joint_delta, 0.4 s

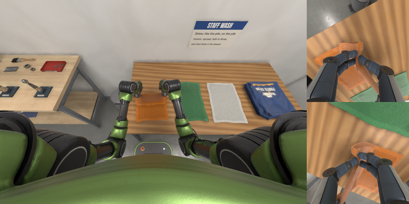R joints -16 4 112 8 -71 166, 543 -81 951, 12 0 -99, -87 -49 -11, 0, tips 0 -7 142, 12 9 145, -12 9 145. L joints -11 2 115 13 -72 159, 534 116 952, 12 0 -99, 84 -53 10, 1, tips 0 8 142, 12 -9 145, -12 -10 145. Torso joints 678. Base. Head 0 63. Camera 96 0 1663, 45 0 -89, 0 -100 0

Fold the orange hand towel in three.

R508510552506459488500t500516492i500485493m500485493 L495528531504462492499t500484491i500514494m500516493 B500500500
